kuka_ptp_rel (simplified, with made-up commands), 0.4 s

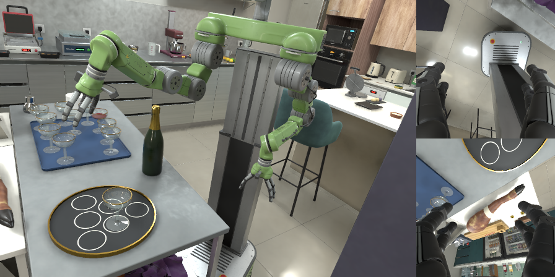R joints 7 32 63 27 108 139 84, 653 -344 361, 18 -34 -92, 88 47 0, 106, tips 19 -61 147, 18 60 147, -18 60 147, -18 -60 147. L joints -11 -63 18 128 149 99 -109, 133 187 5, 0 0 -100, 0 -100 0, 126, tips 18 74 147, 18 -74 147, -18 -74 147, -18 74 147. Torso joints 825. Base. Camera 1249 435 744, -82 -40 -42, -49 86 14

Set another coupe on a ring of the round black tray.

R: PTP_REL {A1 10.03, A2 -1.83, A3 -0.35, A4 3.52, A5 3.42, A6 -2.78, A7 -5.15}
R: GRIP(105.9)
L: PTP_REL {A1 0.10, A2 0.01, A3 0.02, A4 -0.03, A5 0.00, A6 0.01, A7 -0.10}
